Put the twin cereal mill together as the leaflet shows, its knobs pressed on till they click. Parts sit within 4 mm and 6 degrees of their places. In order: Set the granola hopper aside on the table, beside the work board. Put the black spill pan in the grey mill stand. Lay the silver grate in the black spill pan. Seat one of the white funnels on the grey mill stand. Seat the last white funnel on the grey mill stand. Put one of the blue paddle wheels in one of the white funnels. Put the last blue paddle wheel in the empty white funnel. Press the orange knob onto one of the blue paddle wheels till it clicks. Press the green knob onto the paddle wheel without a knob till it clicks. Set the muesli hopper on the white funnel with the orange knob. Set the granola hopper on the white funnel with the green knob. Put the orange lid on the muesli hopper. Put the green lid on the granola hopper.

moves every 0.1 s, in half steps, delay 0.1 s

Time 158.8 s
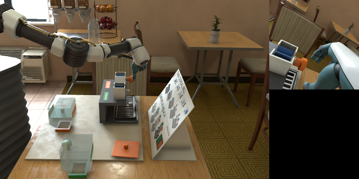C525 R502634587489595530511471595057t515511624i524582625m506583625r490540566l479539559e438580507

B441497494
B445497495
B457498496
B471498497
B488499499
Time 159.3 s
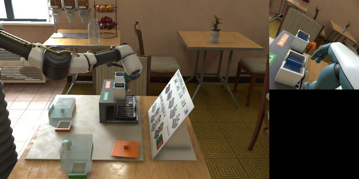C525 R493633558490595531513470595057t515511624i524582625m506583625r490540566l479539559e430581483

B495497500
B494493499
B487487498
B481483498
B475479498
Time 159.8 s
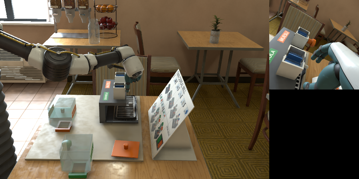C525 R497634553490595530513471595057t515511624i524582625m506583625r490540566l479539559e432581475

B472475497
B470473497
B470473497
B471474497
B474477497
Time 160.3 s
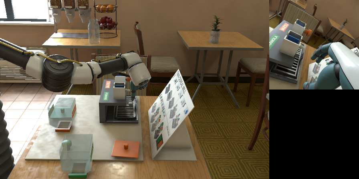C525 R504634531490595531514471595057t515511624i524582625m506583625r490540566l479539559e438581455

B477479497
B481483498
B486487498
B492493499
hold
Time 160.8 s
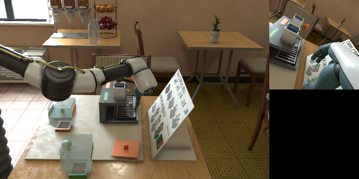C525 R508634517490595531515471594057t515511624i524582625m506583625r490540566l479539559e442581443

hold
hold
hold
hold
hold
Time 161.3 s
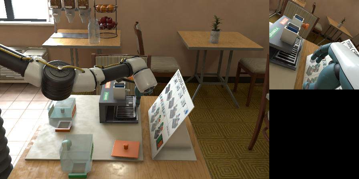C525 R508634518490595530515471595057t515511624i524582625m506583625r490540566l479539559e442581443

hold
hold
hold
R479510499491498499500i500501500m500501500
R459526497482494497500
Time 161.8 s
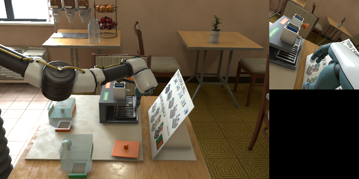C525 R507635518490595529514473595057t515511624i524582625m506583625r490540566l479539559e442581442

R437542493473490496500
R422552492469490495500
R412556489467490494500
R408556488468488494500
R407552486470488491500
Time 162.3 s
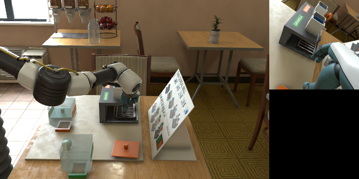C525 R488649515493600502505498600058t515511624i524583625m506584625r490540566l479539559e439581433

R405552485473490488500
R400548482477492487500
R397544481480494485500
R395536482486496482500
R393532482489498478500
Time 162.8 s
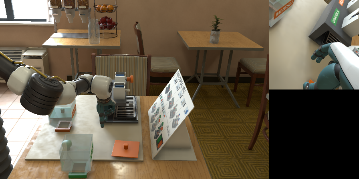C525 R463661510506598482500518598058t515511624i524583625m506584625r490540566l479539559e433585424

R393526482494500477500
R391520483500504475500
R401512482504508473500
R413504480508510472500
R425498478510514472500
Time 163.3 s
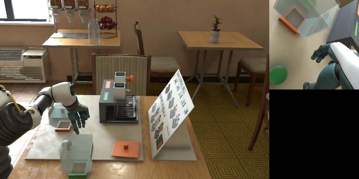C525 R438666505526595482508516598058t515511624i524583625m506584625r490540566l479539559e405607413

R435494475512518471500
R447490473512520473500
R457490472511518475500
R469492476508516480500
R478492484508512485500
